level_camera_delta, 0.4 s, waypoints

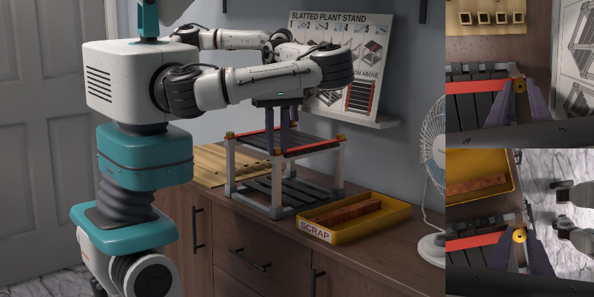R 138 435 1530, 0 100 0, -97 0 -25, 25. L 211 430 1846, 13 99 9, 74 -16 66, 26. Base. Camera 642, -1 27 96, 100 2 0

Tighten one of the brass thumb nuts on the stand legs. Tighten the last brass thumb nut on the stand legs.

R500500500500582500498 L500501500514593509497 B500500500
